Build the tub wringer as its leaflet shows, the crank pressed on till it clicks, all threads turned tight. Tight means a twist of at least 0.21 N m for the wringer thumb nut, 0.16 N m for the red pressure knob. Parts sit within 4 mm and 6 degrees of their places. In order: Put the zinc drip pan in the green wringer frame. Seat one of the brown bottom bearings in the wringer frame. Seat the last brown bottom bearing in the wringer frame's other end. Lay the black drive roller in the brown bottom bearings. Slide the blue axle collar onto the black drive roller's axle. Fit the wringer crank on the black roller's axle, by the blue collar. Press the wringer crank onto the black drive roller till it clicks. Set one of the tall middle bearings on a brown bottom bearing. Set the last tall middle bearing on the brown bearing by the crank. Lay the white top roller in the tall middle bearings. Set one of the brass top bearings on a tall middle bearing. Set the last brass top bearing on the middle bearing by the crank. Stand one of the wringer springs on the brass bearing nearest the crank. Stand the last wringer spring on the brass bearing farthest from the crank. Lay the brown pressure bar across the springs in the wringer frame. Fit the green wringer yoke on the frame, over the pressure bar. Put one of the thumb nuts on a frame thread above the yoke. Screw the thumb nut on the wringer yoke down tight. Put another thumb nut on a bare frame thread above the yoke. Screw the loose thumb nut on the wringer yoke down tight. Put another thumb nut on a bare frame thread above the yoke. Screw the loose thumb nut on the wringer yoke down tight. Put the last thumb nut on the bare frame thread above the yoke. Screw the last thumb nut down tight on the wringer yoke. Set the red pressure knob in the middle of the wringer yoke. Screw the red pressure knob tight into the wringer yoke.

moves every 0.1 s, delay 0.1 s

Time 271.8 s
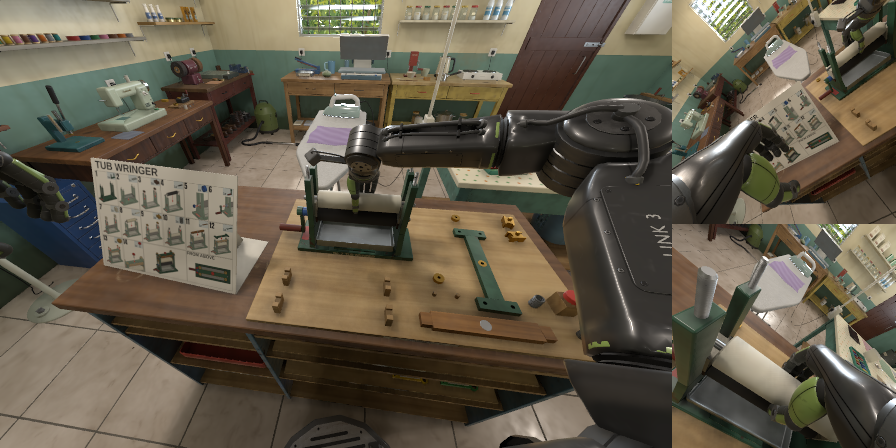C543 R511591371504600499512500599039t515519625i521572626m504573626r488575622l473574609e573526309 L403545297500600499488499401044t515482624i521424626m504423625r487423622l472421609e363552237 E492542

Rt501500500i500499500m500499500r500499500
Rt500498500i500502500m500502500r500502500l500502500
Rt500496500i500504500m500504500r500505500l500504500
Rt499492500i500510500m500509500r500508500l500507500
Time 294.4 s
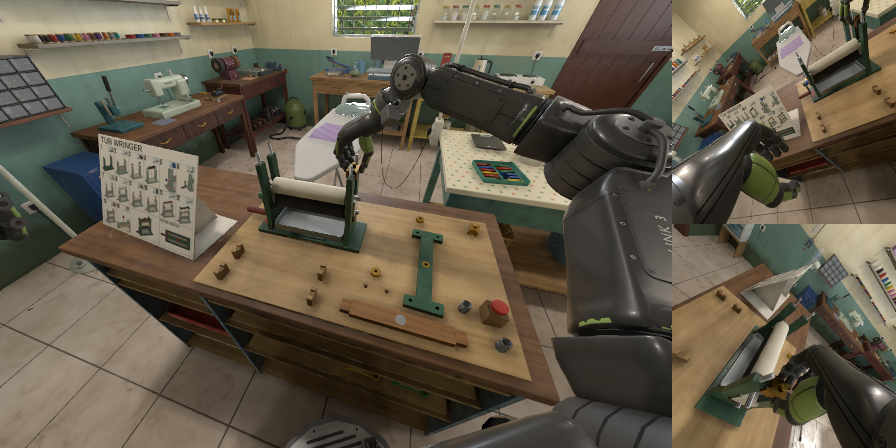C543 R508568376506599511406502535023t515528625i521565625m504567625r488561622l473563609e581531312 L397546289500600499496499400044t515482624i521424626m504423625r487423622l472421609e362552226 E487542

R502521499t501514496m500497499r500498499
R502519499e503506500
R502517499t501510497i500492498r500498499e502505500
R502509498t500504499i500497499m500499499r500499500
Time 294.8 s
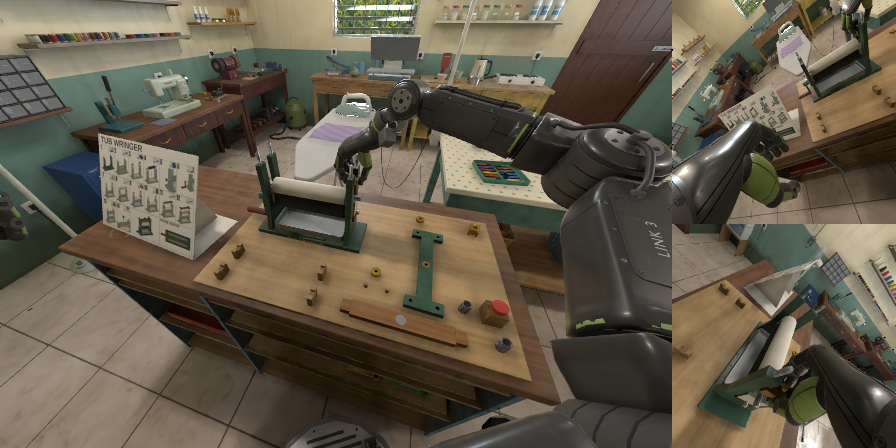C543 R508577376506599511406502535023t515528624i521565625m504567625r488561621l473563609e582535312 L397546289500600499496499400044t515482624i521424626m504423625r487423622l472421609e362552226 E487542

R502503498t500499500i500501500m500501500r500502501l500501500
Rt500497500i500503500m500503500r500504500l500503500
Rt500495500i500505500m500505500r500505500l500506500
Rt500495500i500505500r500509500l500509500
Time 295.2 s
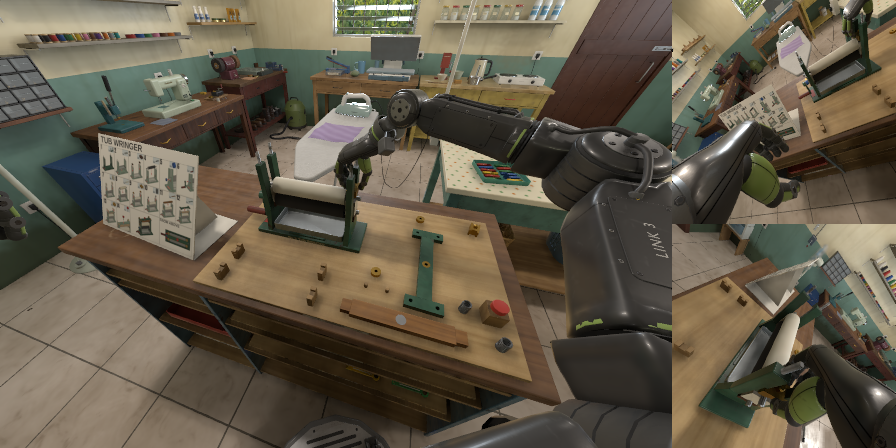C543 R508580376506599511406502535026t515526625i521566626m504568625r487564622l473564609e583535312 L397546289500600499496499400044t515482624i521424626m504423625r487423622l472421609e362552226 E487542

Rt500497500m500501501r500507500l500508500
Rt500499500m500500501
hold
R501499499
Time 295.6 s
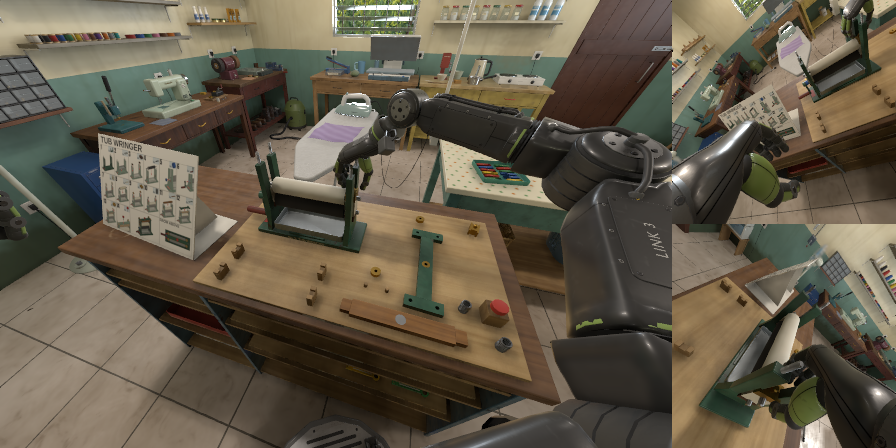C543 R508580376506599511406502535034t515522624i521571626m504571625r487572622l473573609e583535312 L397546289500600499496499400044t515482624i521424626m504423625r487423622l472421609e362552226 E487542

Rt500501500l499500500
hold
hold
E492500
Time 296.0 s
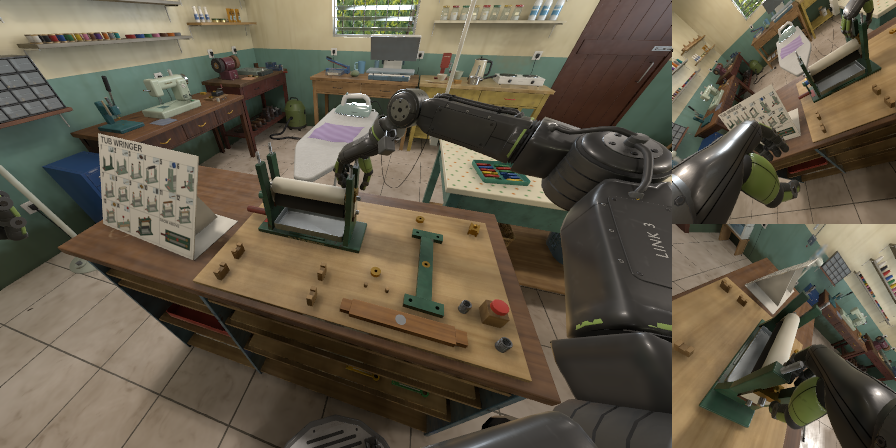C543 R508580376506599511406502535034t515522624i521571626m504571625r487572622l472574609e583535312 L397546289500600499496499400044t515482624i521424626m504423625r487423622l472421609e362552226 E487542

E469500
E442500
E425500
E431500
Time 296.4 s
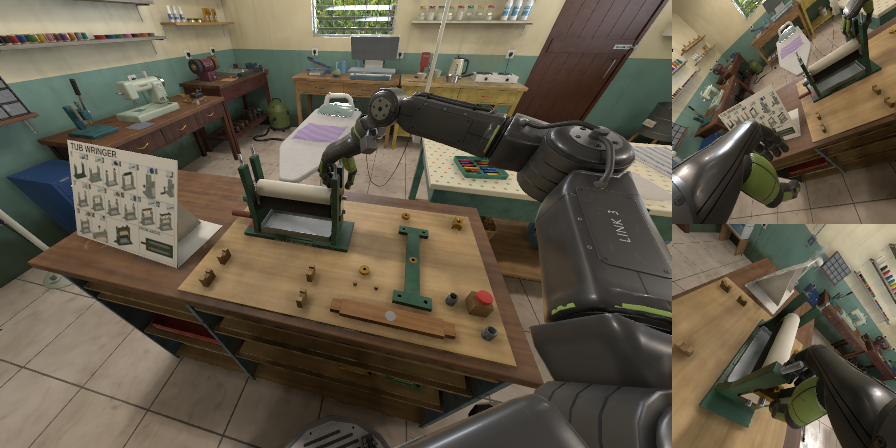C543 R493580376505599511403502525034t515522624i521571626m504571625r487572622l472574609e574535321 L391546278500600499506499400044t515482624i521424626m504423625r487423622l472421609e363552212 E481542

E455500
hold
hold
hold
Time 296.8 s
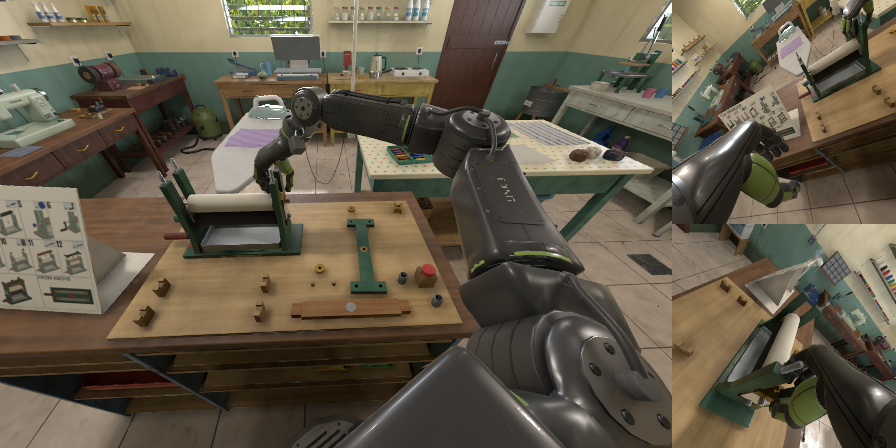C543 R458580372502599512400502502034t515522624i521571626m504571625r487572622l472574609e549535337 L382546252500600499530499404044t515482624i521424626m504423625r487423622l472421609e370552182 E468542

hold
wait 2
R501488499t500495500i500505500m500505500r500505500l500505500
R501476499
R501466499
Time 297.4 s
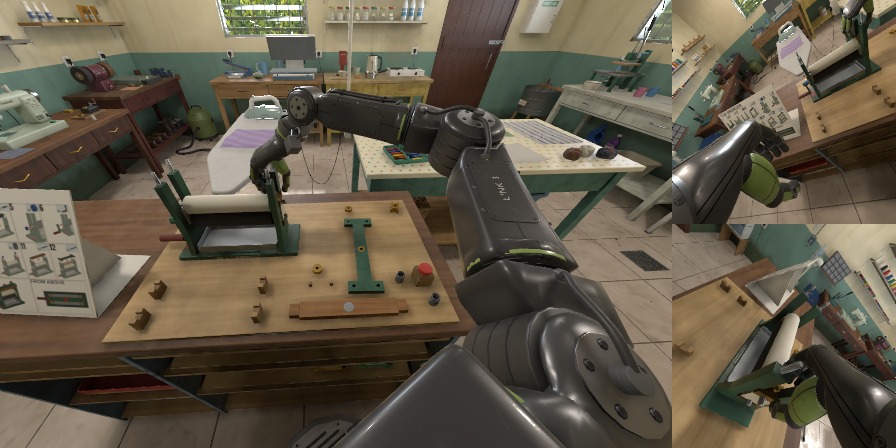C543 R457578371502599512400502501036t515522624i521572626m504572626r487573622l472575609e548535337 L382546252501600499530499405044t515482624i521424626m504423625r487423622l472421609e371552180 E467542

R502462500r500501500
R503460500e494482495
R507463502
R521472508501501500500
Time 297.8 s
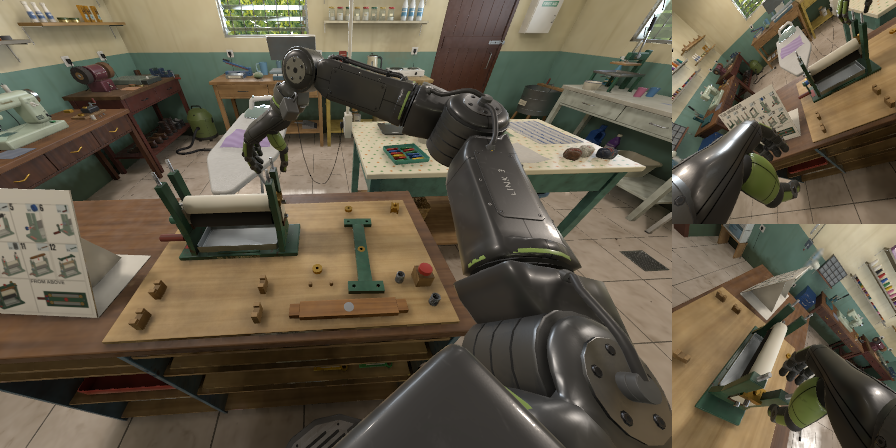C543 R457563372502599512400502501043t515518624i521576626m504576626r487577622l472578609e546529335 L382546252501600499530499405044t515482624i521424626m504423625r487423622l472421609e371552180 E467542

R537485515501502500500
R548495519501503500500
R551503520500503500500e531507496
R549512519500503500500e531509495
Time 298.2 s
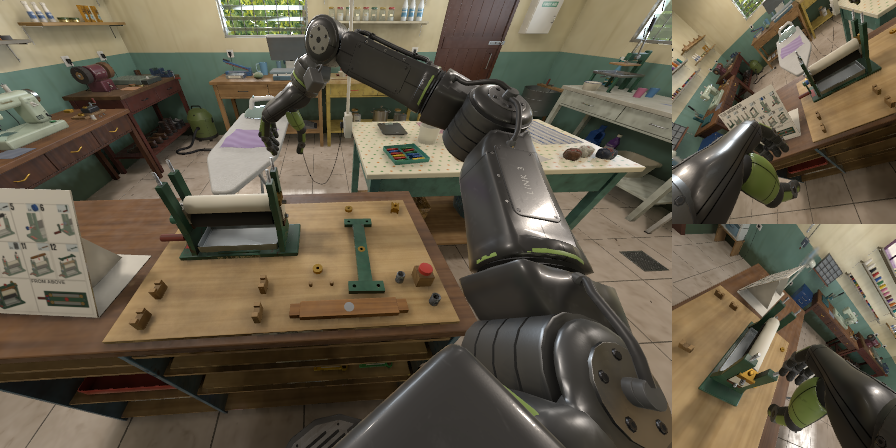C543 R470555377502599513400502504044t515518624i521576626m504576626r487577622l472579609e554528334 L382546252501600499530499405044t515482624i521424626m504423625r487423622l472421609e371552181 E467542

R546518518501503500500e529513496
R543525517501503500500e529518495
R541529517e526517494
R540531516500502500500
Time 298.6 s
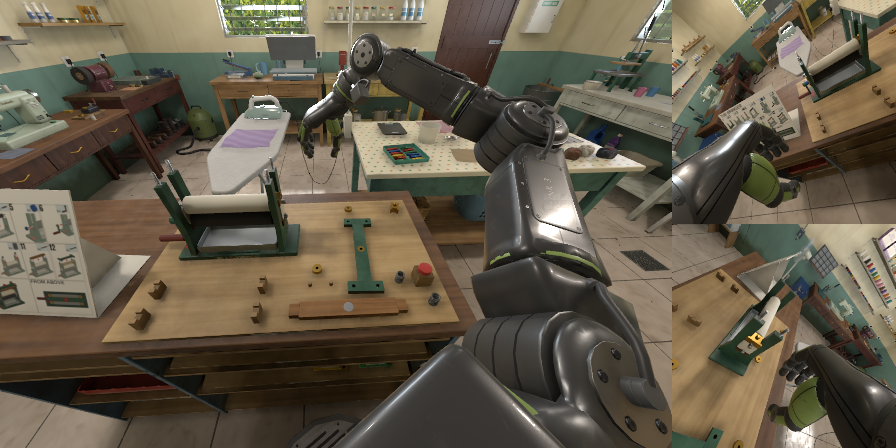C543 R490563385502599514400501508044t515518624i521576626m504576626r487577622l472579609e567533332 L382545252500600499530499405044t515482624i521424626m504423625r487423622l472421609e370552181 E467542

R540531516501503500500
R540531515501503500500
R540531515501503500500
R540531516501503499500
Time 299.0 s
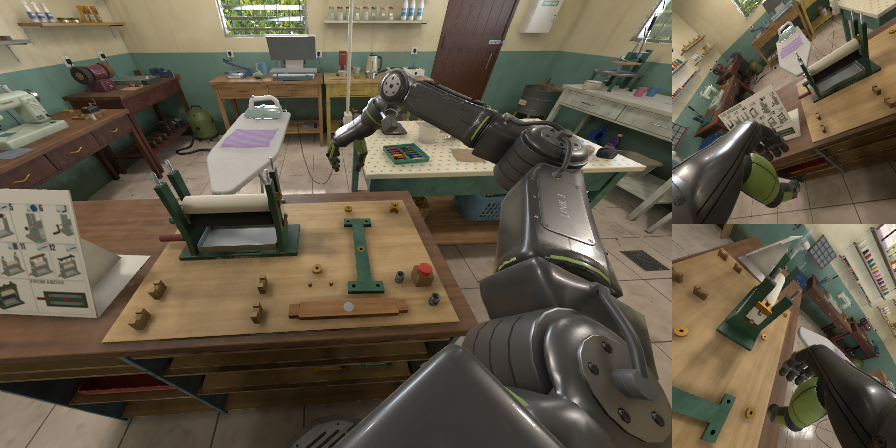C543 R507577392503599514401501512044t515518624i521576626m504576626r487577622l472579609e577541329 L382546252500600499530499405044t515482624i521424626m504423625r487423622l472421609e370552181 E467542

R540531516501503499500
R539531515501503500500
R539531515e508509495
R540531516501503500500e505507497
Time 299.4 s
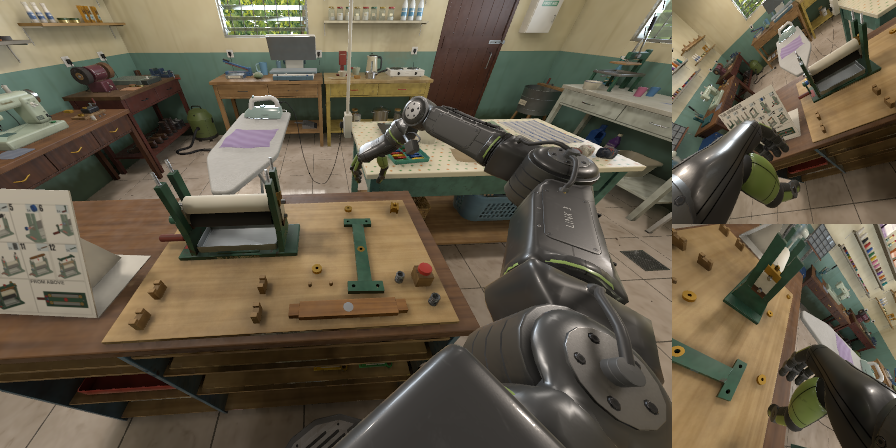C543 R524591399504599515401501516044t515518624i521576626m504576626r487577622l472579609e583547326 L381545252500600499530499405044t515482624i521424626m504423625r487423622l472421609e370552181 E467542

R540530516501503500500
R539531515501503500500
R537529514501503500500
R531524511
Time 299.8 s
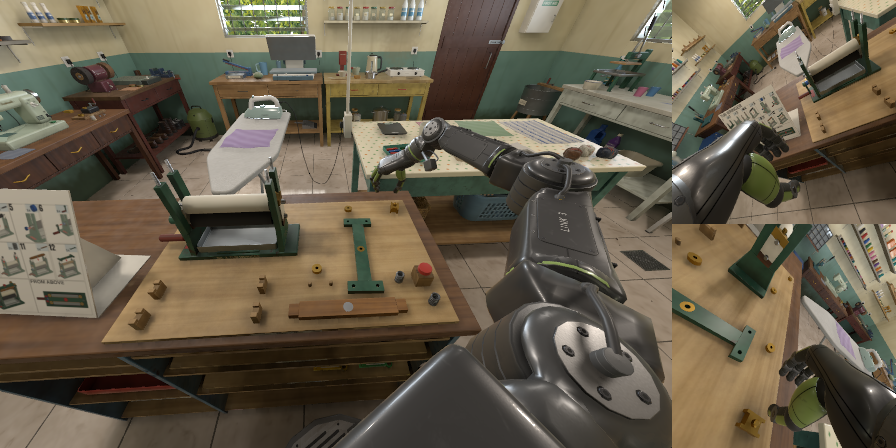C543 R541605406504599516402501520044t515518624i521576626m504576626r487577622l472579609e584551326 L381545252500600499530499405044t515482624i521424626m504423625r487423622l472421609e370552181 E467542

R522517508
R511509504501501499500
hold
hold
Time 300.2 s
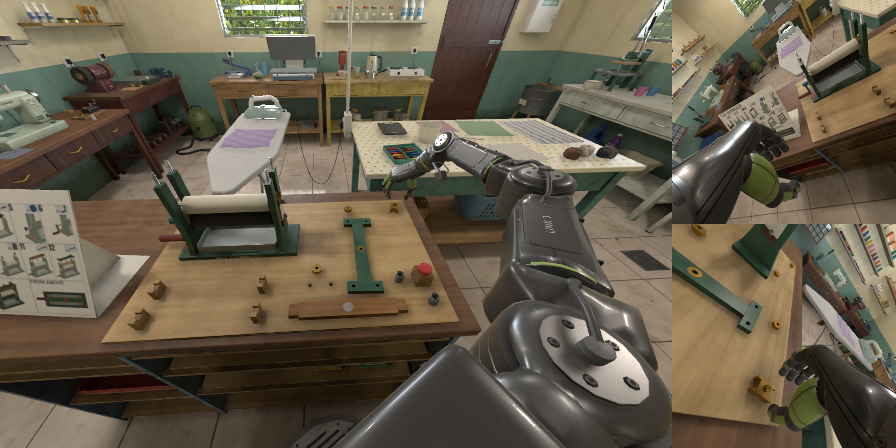C543 R551613410505599516402501522044t515518624i521576626m504576626r487577622l472579609e581555327 L381545252500600499530499405044t515482624i521424626m504423625r487423622l472421609e370552181 E467542

R500497498500500500500
hold
hold
hold
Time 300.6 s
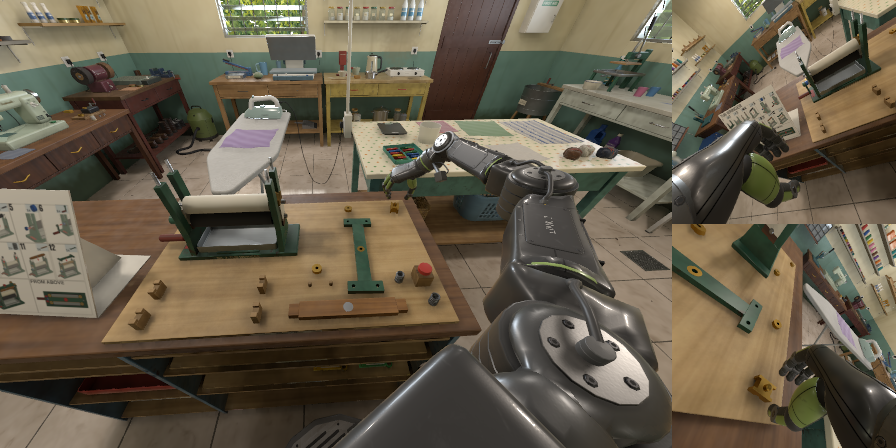C543 R552613410505598517403501522044t515518624i521576626m504576626r487577622l472579609e582555327 L381545252500600499530499405044t515482624i521424626m504423625r487423622l472421609e370552181 E467542

hold
R498499499
hold
hold
hold
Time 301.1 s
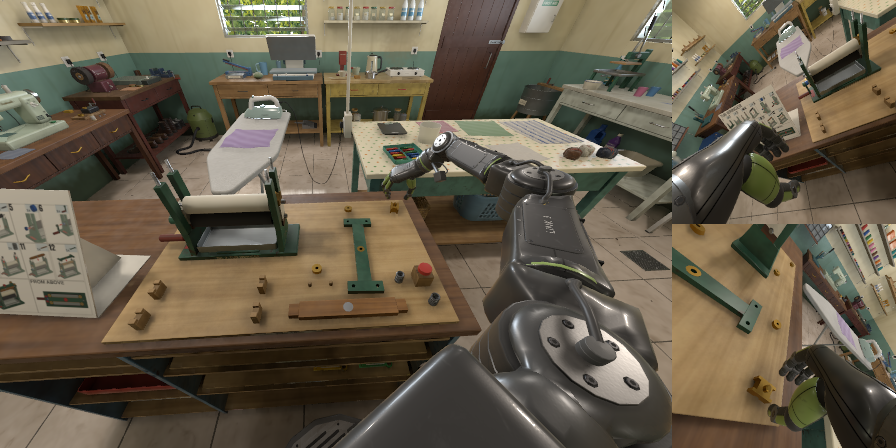C543 R551613410505598517403501522044t515518624i521576626m504576626r487577622l472579609e582555327 L381545252500600499530499405044t515482624i521424626m504423625r487423622l472421609e370552181 E467542

R499508498
R499518498
R499523498
R499521499
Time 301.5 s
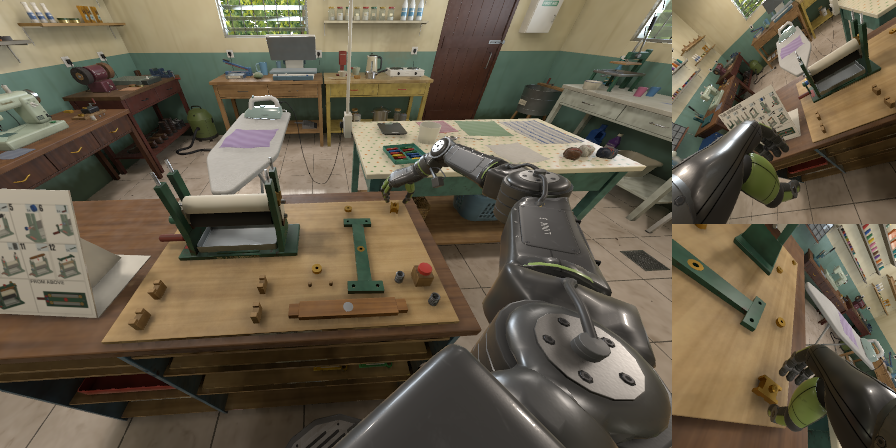C543 R551618410505598517402501522044t515518624i521576626m504576626r487577622l472579609e581556327 L381545252500600499530499405044t515482624i521424626m504423625r487423622l472421609e370552181 E467542

R499513499499500501500
R500503499
R500498499500500500500
Rt500507500i500493500m500494500r500494500l500493500
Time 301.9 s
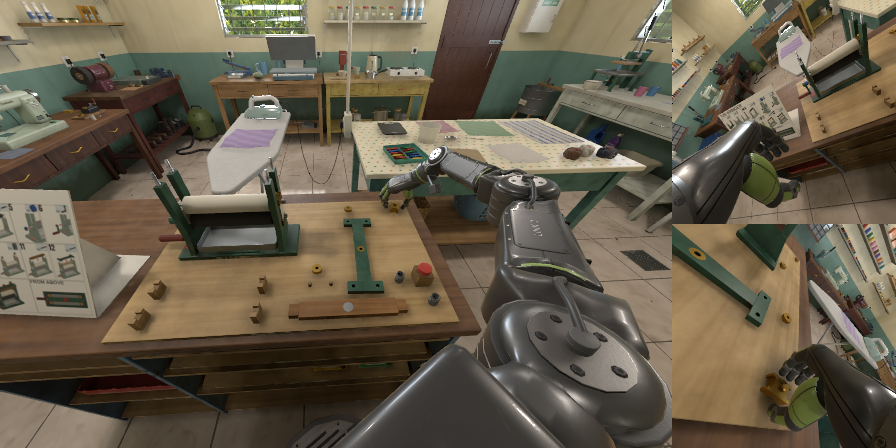C543 R551623410504599515402501522044t515518624i521576626m504576626r487577622l472579609e579559328 L381545252500600499530499405044t515482624i521424626m504423625r487423622l472421609e370552181 E467542

Rt500513500i500487500m500488500r500488500l500487500
Rt500506500i500493500m500494500r500493500l500494500
Rt501510498i500495499m500497499r500493500l500495500
Rt502521493i499489496m500495497r500495500l500496500
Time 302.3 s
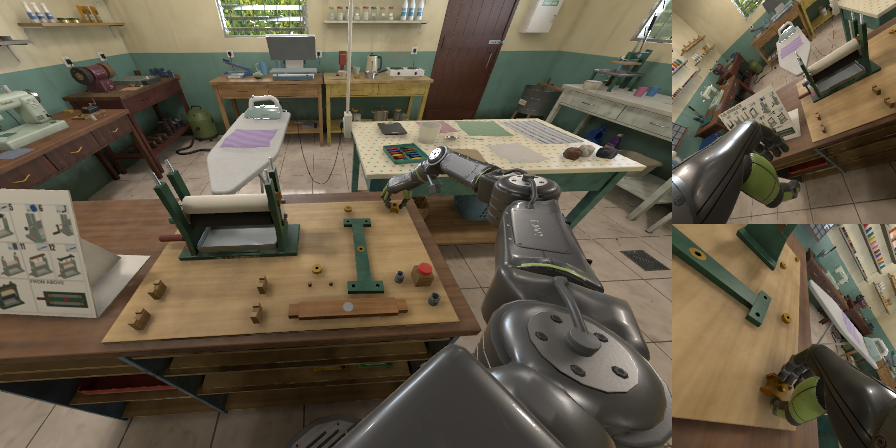C543 R551623410504599516402501522026t515526625i521567626m504568626r487568622l472569609e579559328 L381545252500600499530499405044t515482624i521424626m504423625r487423622l472421609e370552181 E467542

Rt503531488i499484494m500491497
Rt503531487i499482494m500490497
Ri500481494
Rt503529488r500499500l500499500
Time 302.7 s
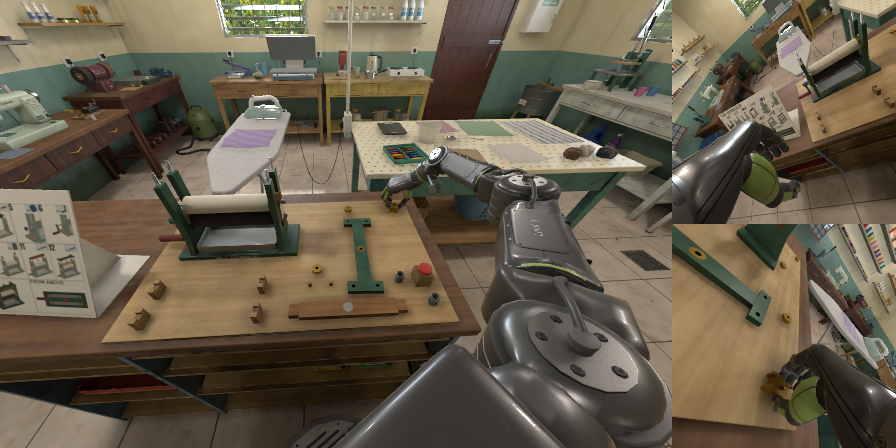C543 R551623410504599516402501522021t515531623i521567625m504568625r487563622l472565609e579559328 L381545252500600499530499405044t515482624i521424626m504423625r487423622l472421609e370552181 E467542

Rt503527489
Rt502524491i499482495
R500499498t502522492i498484495m501491497
Rt502521493i498485495
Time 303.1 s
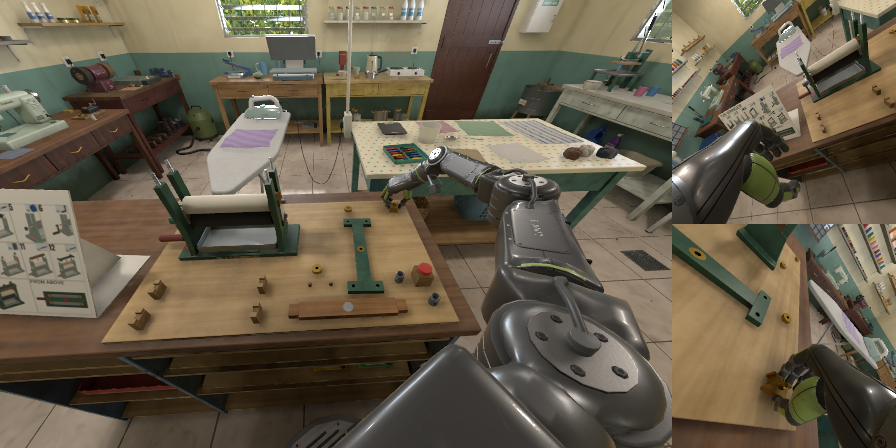C543 R551623410504599516402501522022t515531623i522567625m504568625r487562622l472564609e579559328 L381545252500600499530499405044t515482624i521424626m504423625r487423622l472421609e370552181 E467542

Rt501519494i499486496m500492498
Rt501518494i500487496m500493498
Rt501518494i500488497m500494498
Rt501517495
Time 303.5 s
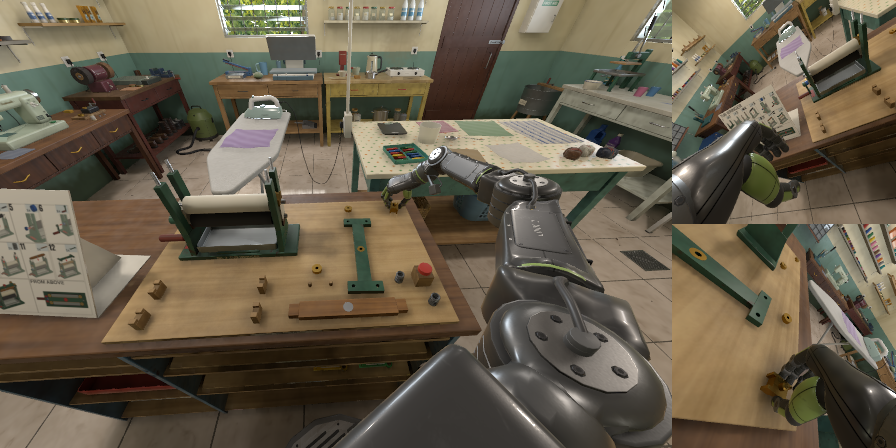C543 R551623410504599516402501522022t515530624i521567625m504567625r487562622l472564609e580559328 L381545252500600499530499405044t515482624i521424626m504423625r487423622l472421609e370552181 E467542

Ri500489497
Rt501516495
hold
hold
R500497499
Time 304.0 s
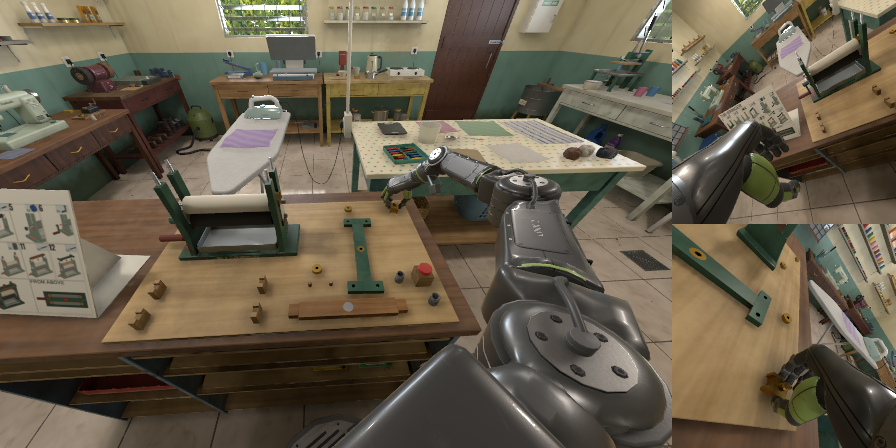C543 R551623410504599516402501522022t515529624i521566625m504567625r487562622l472564609e580559328 L381545252500600499530499405044t515482624i521424626m504423625r487423622l472421609e370552181 E467542

R499488499
R495477497500499500500
R482470491500497500500e508485495
R469467485501496500500e510483496
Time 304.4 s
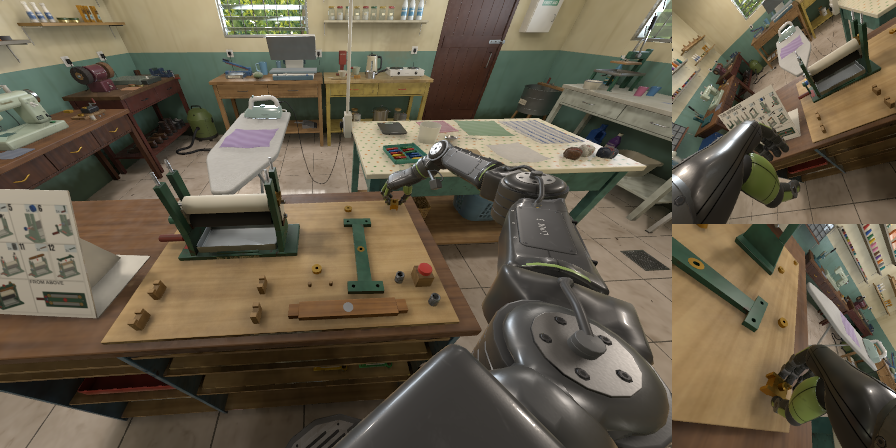C543 R549618409504599516402501521022t515529624i521566625m504567625r487562622l472564609e580557327 L381545252500600499530499405044t515482624i521424626m504423625r487423622l472421609e370552180 E467542

R461466482500495500500e506486495
R459466481500495500500e501488500
R458467481500494500500e498489501
R458467481500494501500e495489503
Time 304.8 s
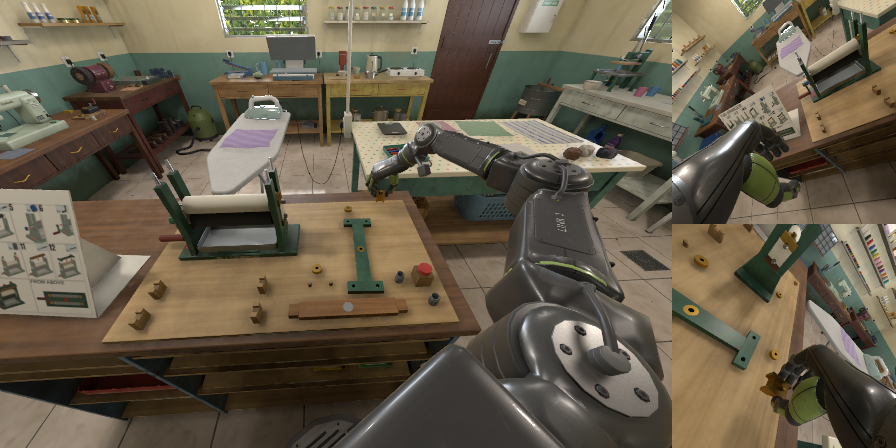C543 R532604402503599517401501514022t515529624i521566625m504567625r487562622l472564609e584551326 L381545252500600499530499405044t515482624i521424626m504423625r487423622l472421609e370552181 E467542

R459467481499494501500
R459466480499494500500
R458466480500495500500
R458467480500495500500
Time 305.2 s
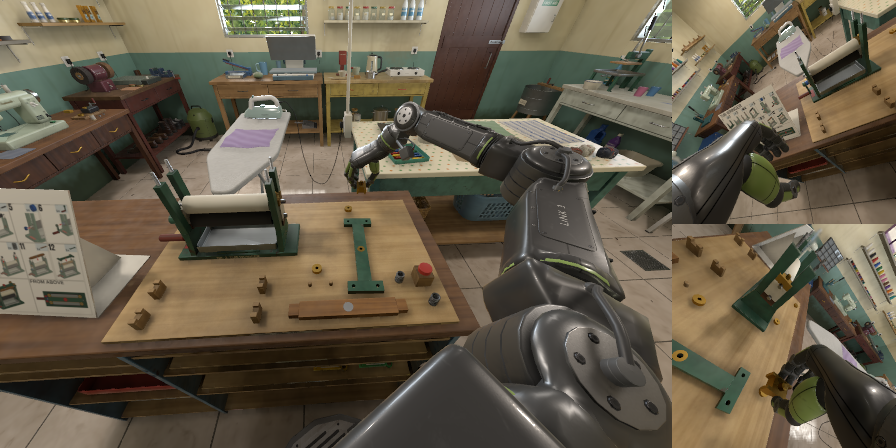C543 R514590395502599516400501505022t515529624i521566625m504567625r487562622l472564609e581546327 L381545252500600499530499405044t515482624i521424626m504423625r487423622l472421609e370552181 E467542

R459467481500494501500
R459467481500494501500e479482508
R459467481500494500500e476480508
R459467481500495500500
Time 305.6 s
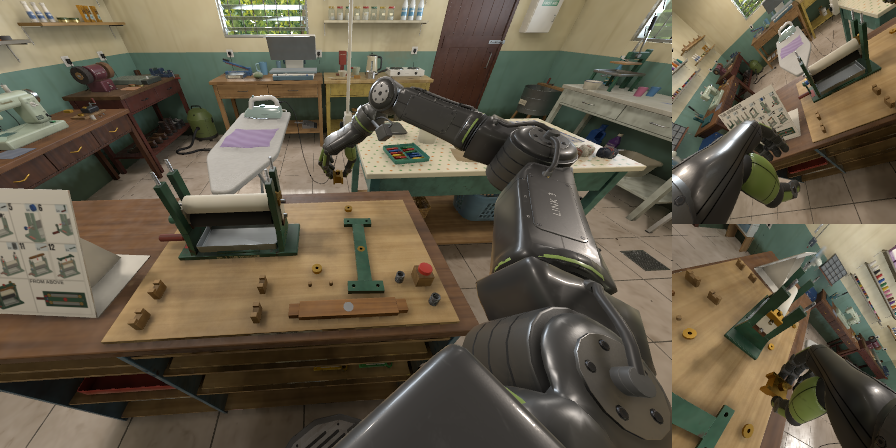C543 R496577387500599516400501497022t515529624i521566625m504567625r487562622l472564609e573540330 L382545252500600499530499405044t515482624i521424626m504423625r487423622l472421609e370552181 E467542

R459467481500495500500
R460468481500494500500
R459467480500494501500
R458468480500495501500e466481503
